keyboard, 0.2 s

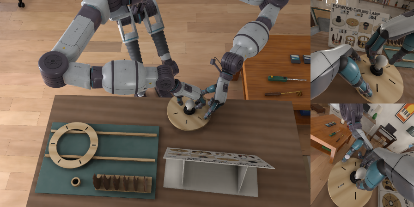R 111 1271 748, -1 100 -1, 99 1 -13, 53, tips 21 21 153, 34 95 155, 9 95 154. L 185 1322 763, -63 77 -13, -20 1 98, 80, tips 22 13 152, 22 -120 155, 8 -54 93. Base. Camera 1394, -4 86 51, 100 4 0

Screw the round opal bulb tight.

R> q13 x1 L> x2 index 1 -2 -1
